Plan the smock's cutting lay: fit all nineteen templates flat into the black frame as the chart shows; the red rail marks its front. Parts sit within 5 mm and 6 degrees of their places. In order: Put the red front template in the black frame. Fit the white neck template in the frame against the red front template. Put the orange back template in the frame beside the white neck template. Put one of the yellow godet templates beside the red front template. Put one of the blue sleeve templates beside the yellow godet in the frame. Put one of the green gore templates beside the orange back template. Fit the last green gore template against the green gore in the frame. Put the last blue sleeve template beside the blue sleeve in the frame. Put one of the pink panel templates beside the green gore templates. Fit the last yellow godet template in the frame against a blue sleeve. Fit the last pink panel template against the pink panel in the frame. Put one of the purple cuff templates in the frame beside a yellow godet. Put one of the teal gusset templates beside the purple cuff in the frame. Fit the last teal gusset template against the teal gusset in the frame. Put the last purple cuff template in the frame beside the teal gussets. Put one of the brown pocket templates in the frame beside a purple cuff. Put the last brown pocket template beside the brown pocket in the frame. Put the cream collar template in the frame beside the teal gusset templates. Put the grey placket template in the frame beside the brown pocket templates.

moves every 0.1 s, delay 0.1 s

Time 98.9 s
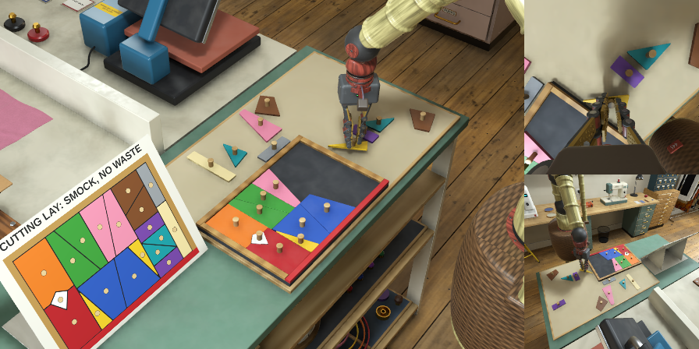C544 R551820621500600500600500505012e605677569

R495480485500489500500
R493489481499482499500
R492494479499474500500
R492495478499468500500
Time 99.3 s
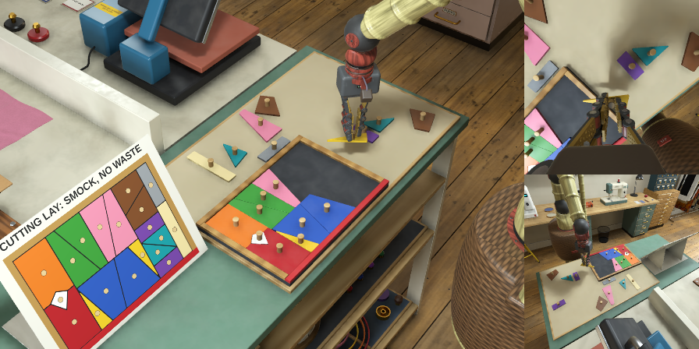C544 R549812615500600500598500520012e608673564

R493496477500464501500
R493497477500462501500
R493498477499461500500
R492499477499461500500
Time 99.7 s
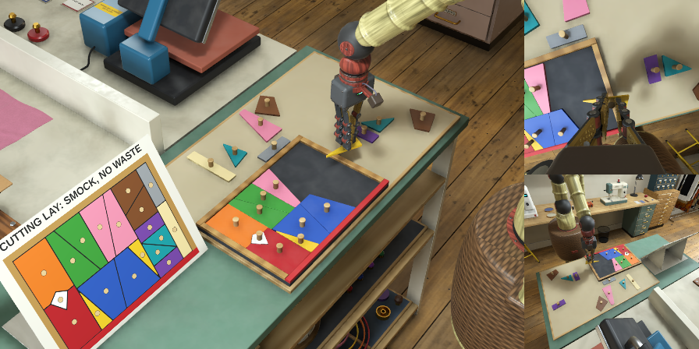C544 R545811606500600501577500564012e608672559

R492499478499462500500
R492498478500462501500
R492498477500462501500
R493499477500461500500
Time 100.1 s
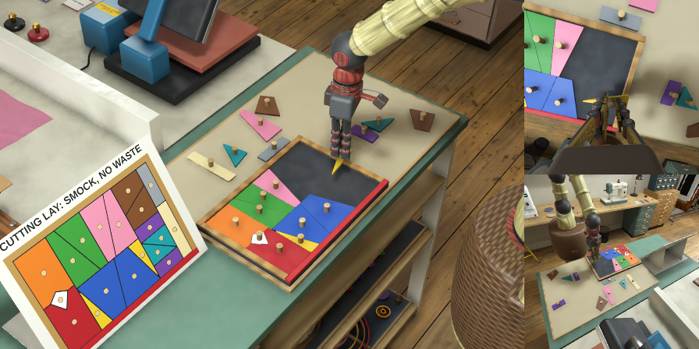C544 R541811597500600500532500595012e607672555

R493499477499461500500
R493499478499461500500
R493500479499462501500
R494501480499462501500
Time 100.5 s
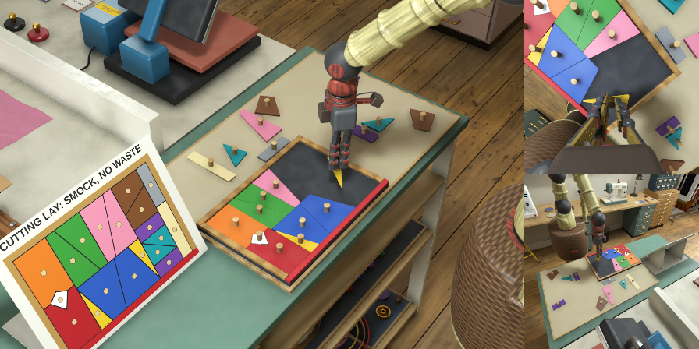C544 R537811587500600500476500597012e605671552

R495502483500462500500
R495502485500463500500
R496503488499468501500
R497504490499474501500
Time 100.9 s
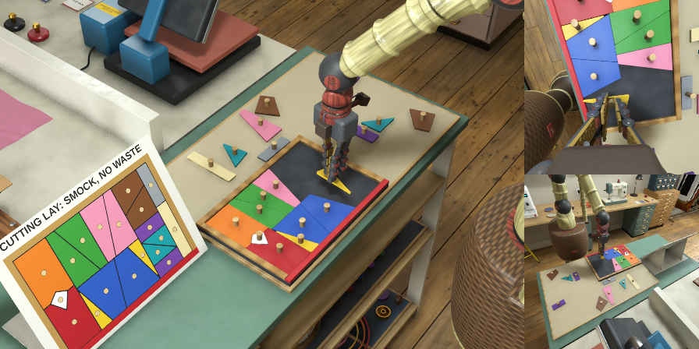C544 R534812580500600501430500571012e603672549

R499504493500481501500
R500504496500488500500
hold
hold
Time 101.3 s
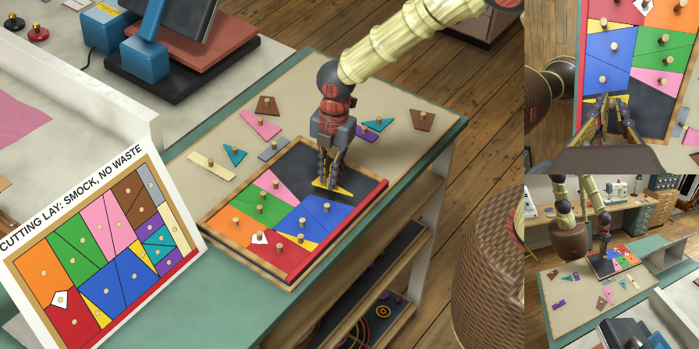C544 R533815577500600500412500548012e602673548

R501498500500500501500
hold
hold
R502505500501500500500
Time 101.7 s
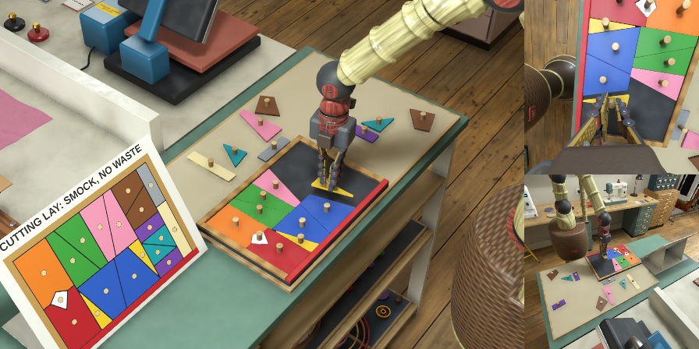C544 R533815577499600500412500547012e602673548

R502513500
R501515500
R501511500
R502507500
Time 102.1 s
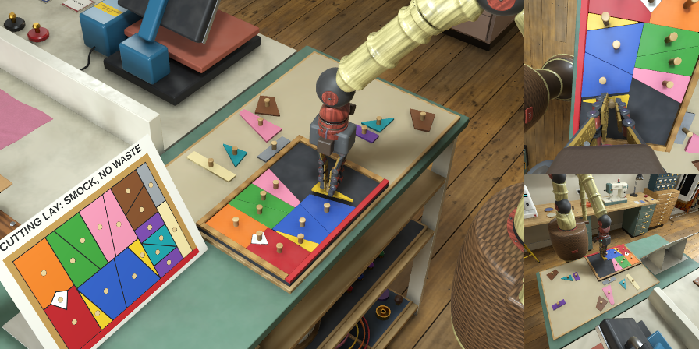C544 R533820577500600501412500547012e599675549

R502504500
R501501499
R500500498
R501500498
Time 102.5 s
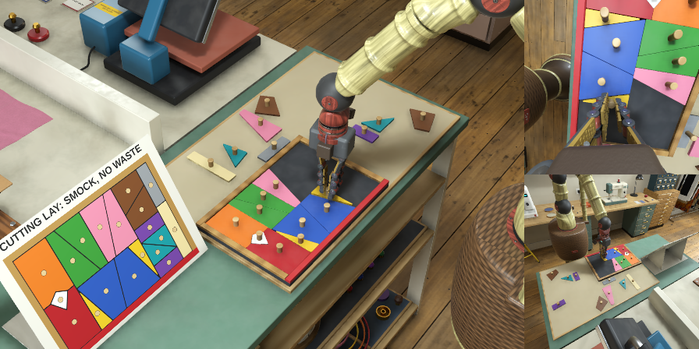C544 R532822577500600501412499547012e598676550

R501500499
R502500500
R502499500500499500500
hold
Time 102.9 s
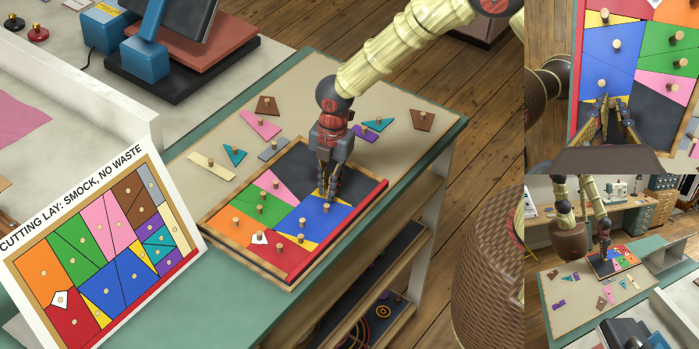C544 R532823576500600501412499547012e597676550

hold
R501499500500500500512
hold
hold
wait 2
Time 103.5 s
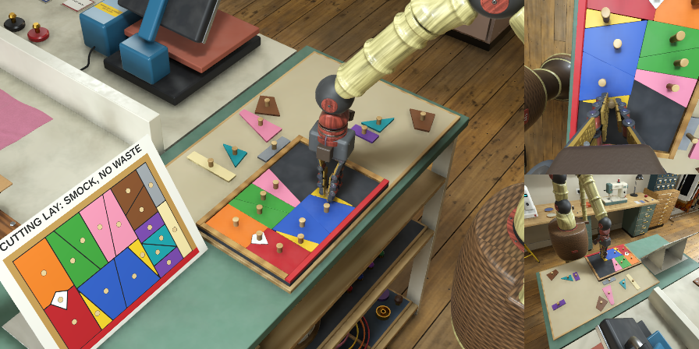C544 R532823576500600501411499546012e597676550

hold
hold
hold
R501496501
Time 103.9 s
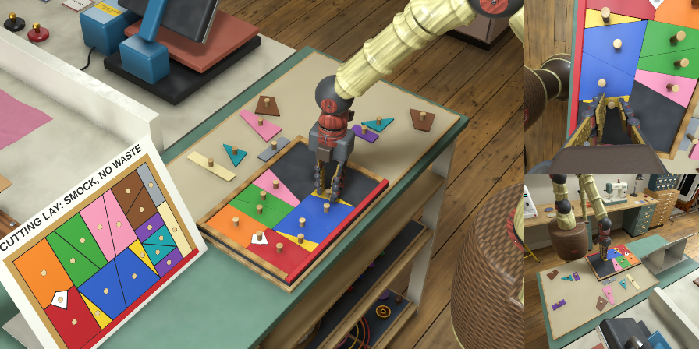C544 R532823576500600501411499546025e597676550

R500486502
R498476506500501500500
R490475519500503500500
R481482534500504500500
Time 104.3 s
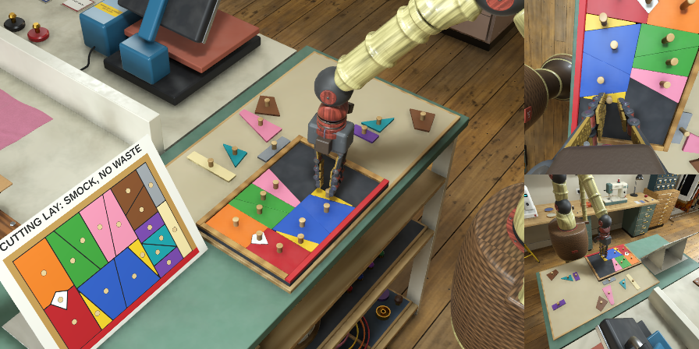C544 R531817578500600501412499547025e599674549

R474491544500507500500
R472496547500509500500
R473498546500511500500
R474498545501511500500
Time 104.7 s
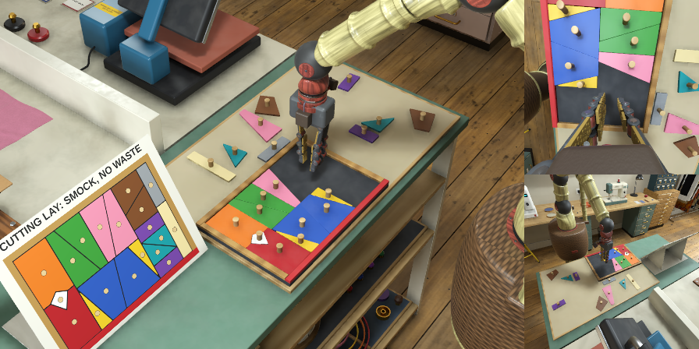C544 R521814596500600500417500556025e594678557

R474498545501511501500
R474498546501511501500
R473498546501511501500
R474499546501511500500
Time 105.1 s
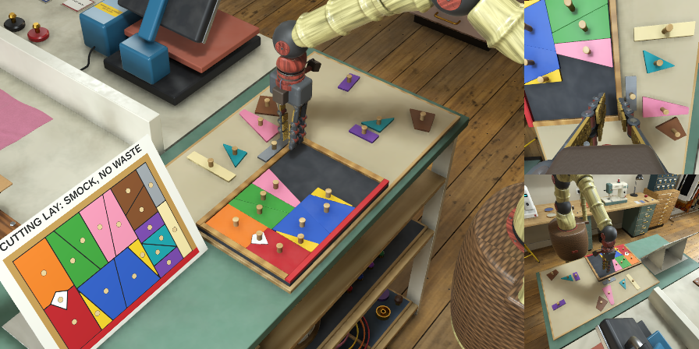C544 R510814615501600500427500569025e585686567

R474499546501511501500
R474499545501511501500
R476503542501510501500
R479507537500510501500
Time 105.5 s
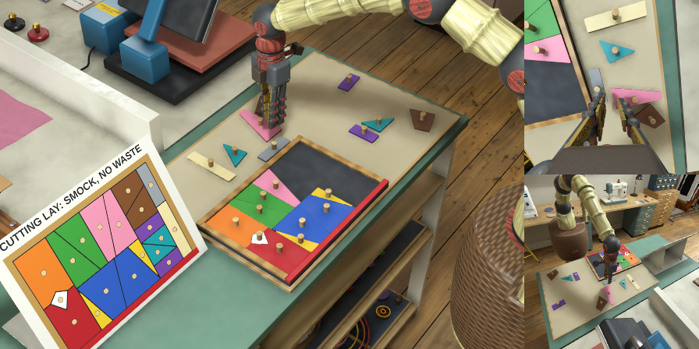C544 R499814634501600500439500579025e577697578

R485512527500507501500
R491513517501505501500
R497508507
hold
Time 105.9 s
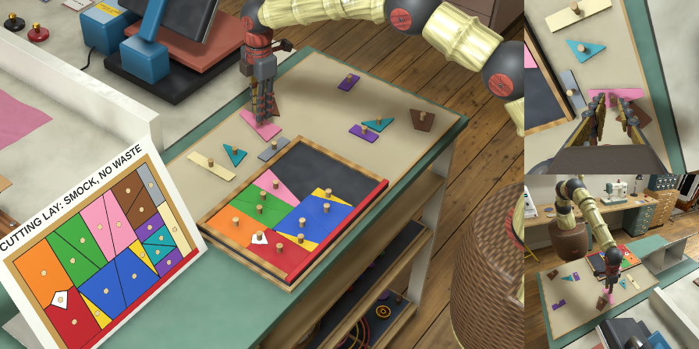C544 R493819645501600500447501585025e571709586

R502498499
hold
hold
hold
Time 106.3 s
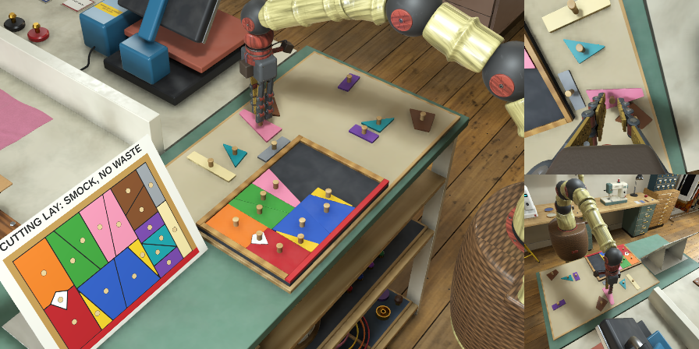C544 R493820645500600501447500585025e571710586

R502505501
R502511501
R502514501
R501510501
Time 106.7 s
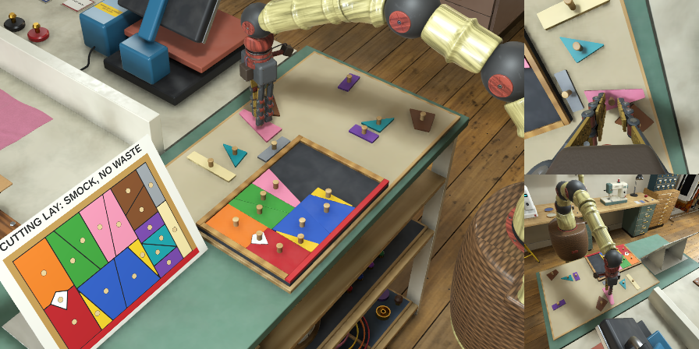C544 R493823645500600501447500585025e570711587

R502505500
hold
hold
R502497500500500500475
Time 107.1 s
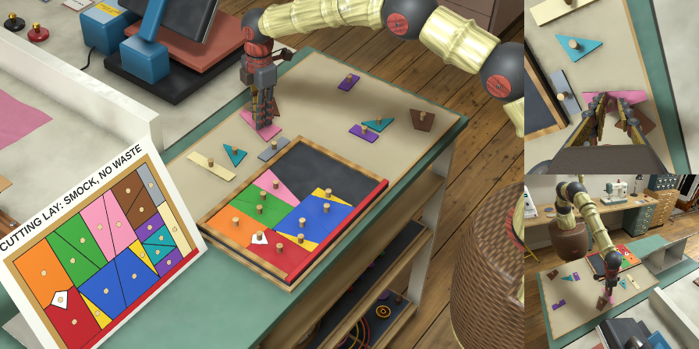C544 R493826646500600501447500585025e570713587

hold
R501498500
hold
hold
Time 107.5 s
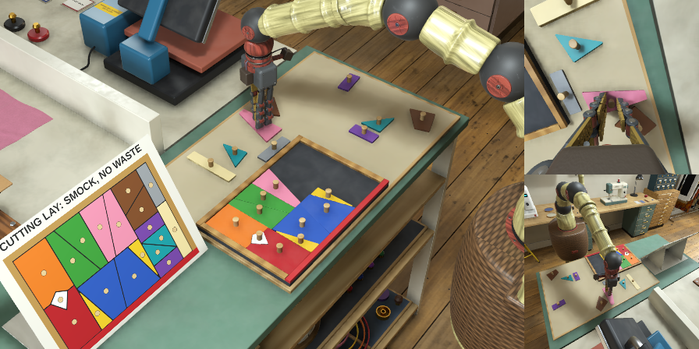C544 R493826646500600500447500585017e570713587

hold
hold
hold
hold
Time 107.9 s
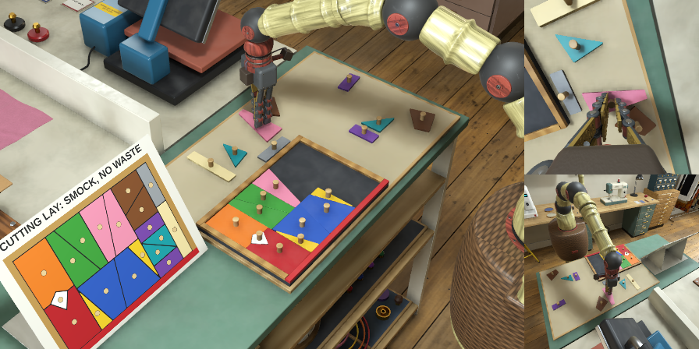C544 R493825646500600501447500585012e570713587

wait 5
R502483499
R503469497
R507460485
R514466468
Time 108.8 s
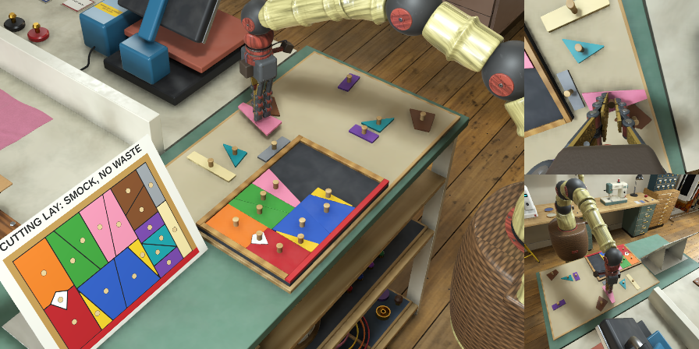C544 R493818645500600501447499585012e571709586

R518476455
R521488448
R522497445499501499500
R522499445
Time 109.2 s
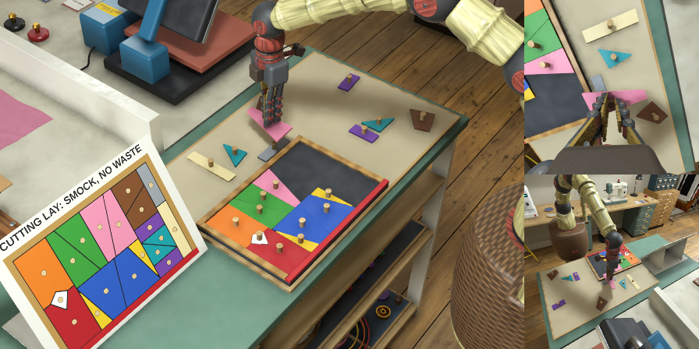C544 R500810626500600501447499585012e578695575

R522499445
R522499445
R521500447499501500500
R520504452
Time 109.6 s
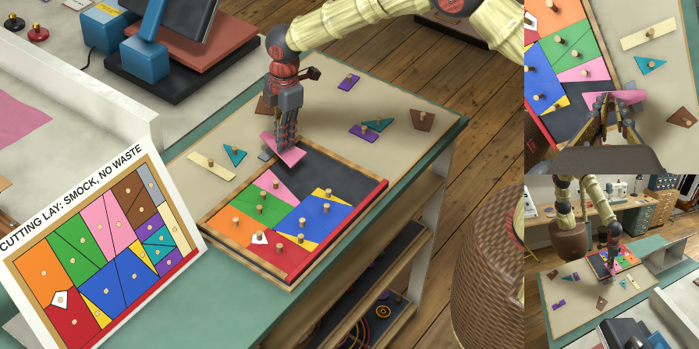C544 R508811603500600501447499585012e585684563

R515508464
R510510477
R505507490
hold
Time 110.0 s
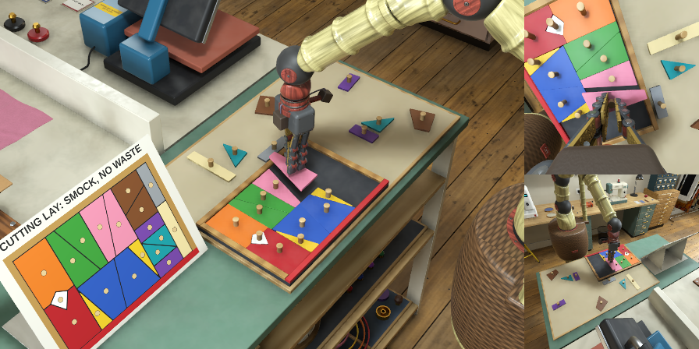C544 R513814589500600501448499585012e588681556

hold
R502497500
R502499499
R501506499
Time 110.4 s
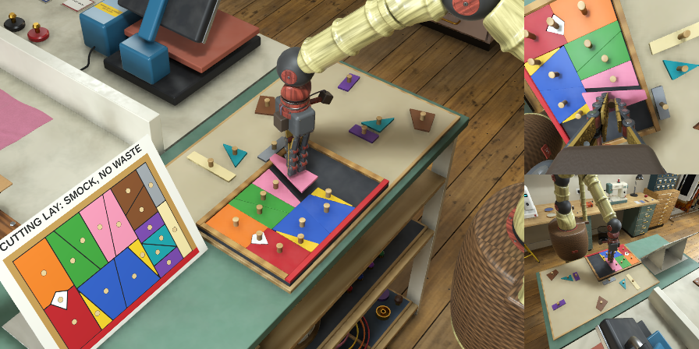C544 R513815589500600500448500586012e588681555

R501512500
R501514500
R501511500
R502507500
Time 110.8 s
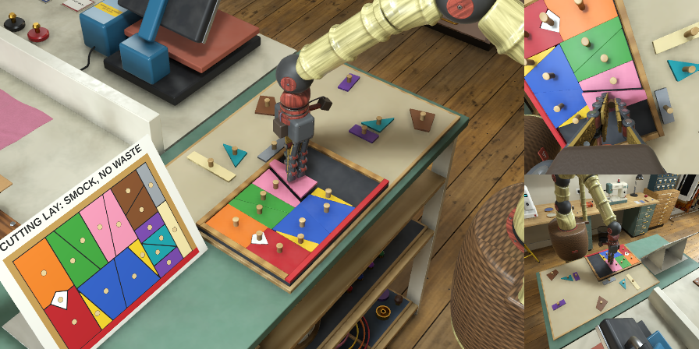C544 R512820589500600500448500585012e586683556

R502503500
R502500499
R502499497
R501500498
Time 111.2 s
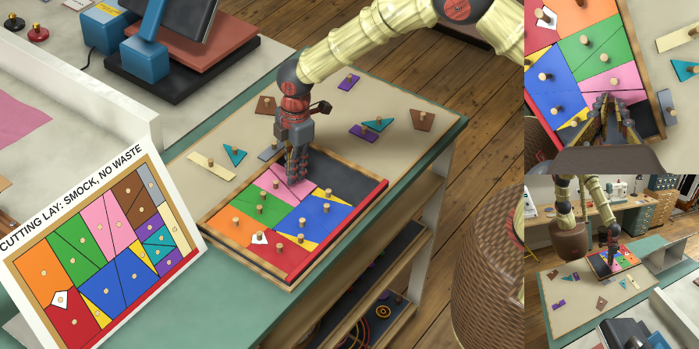C544 R513822588500600500448500585012e585684557

R502502499
hold
hold
hold
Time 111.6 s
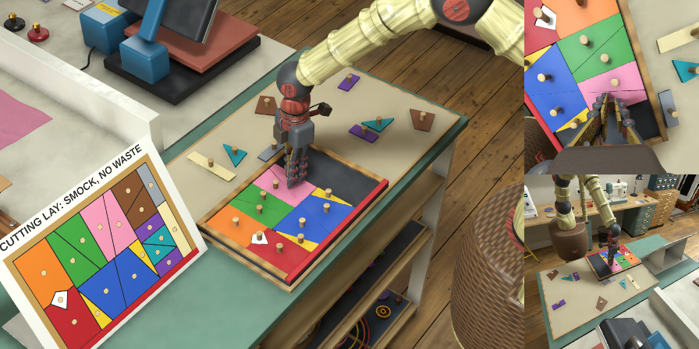C544 R512823588500600500448500585012e585684556

R502498500500500500513
hold
hold
hold
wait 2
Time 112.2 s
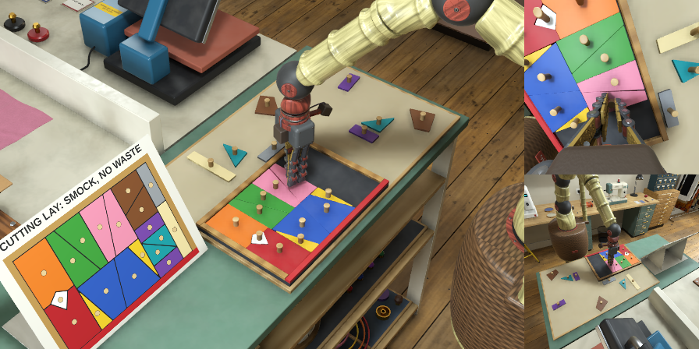C544 R513823588500600500448500585014e585684556

R501498500
hold
R501496500
R503486501
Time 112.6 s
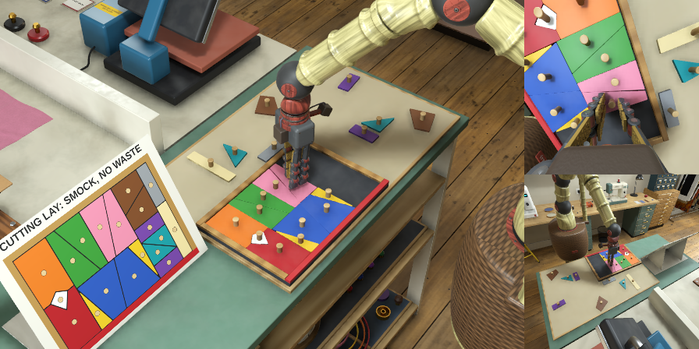C544 R513823588500600500448500585025e585684556

R506477505
R517475517
R529482529
R536490537
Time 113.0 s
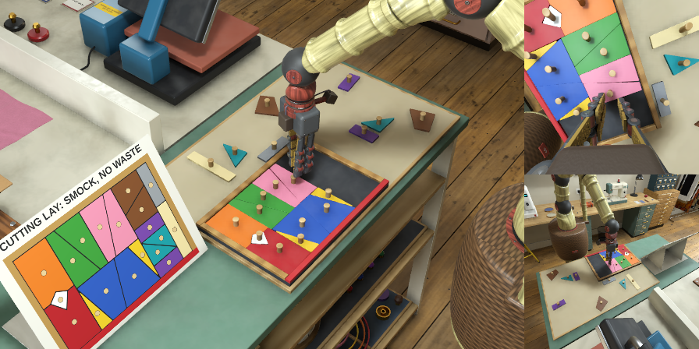C544 R517815592500600501448499585025e589681556

R537496539
R538499539
R537499539
R538498539
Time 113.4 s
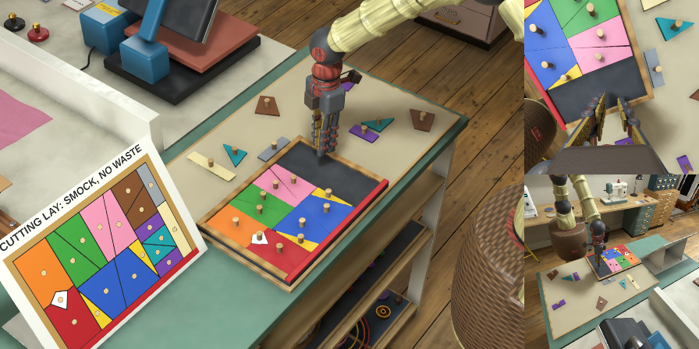C544 R532814608499600500448500586025e598677562

R538498539
R538498539
R538500539
R535504536
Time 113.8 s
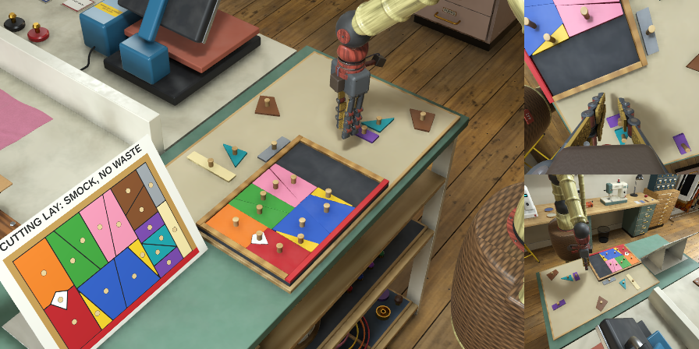C544 R548814623499600500448500585025e605676568

R531508532
R523512523
R514514514
R506510505
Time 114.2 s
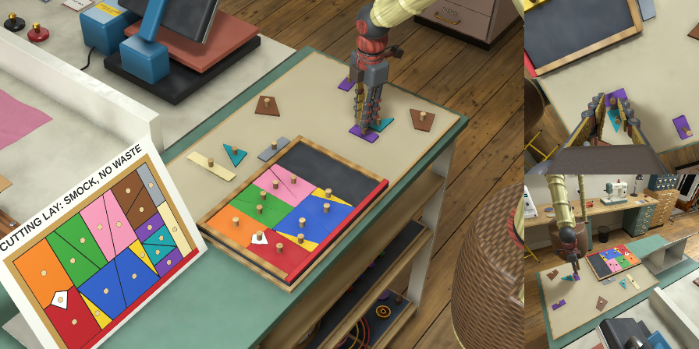C544 R559818635500600500448500585025e609678575

hold
R501498499
hold
hold
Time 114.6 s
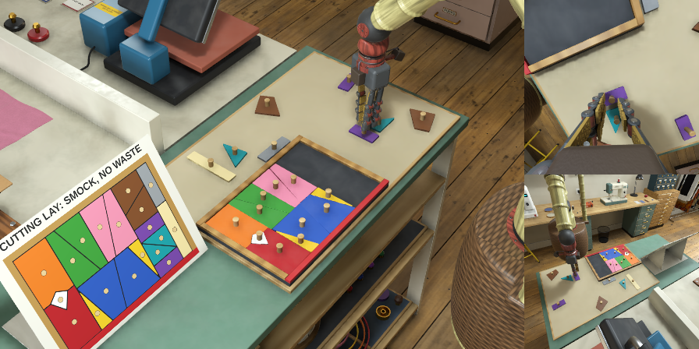C544 R560820636500600500448500585025e608679576

hold
hold
R500499500
hold
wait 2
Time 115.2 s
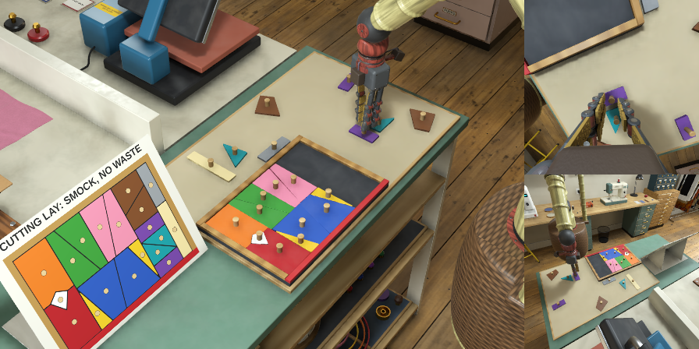C544 R560820636500600501448500585025e608679576

R502505499500501500500
R502512499
R502514500
R501510501
R501504500
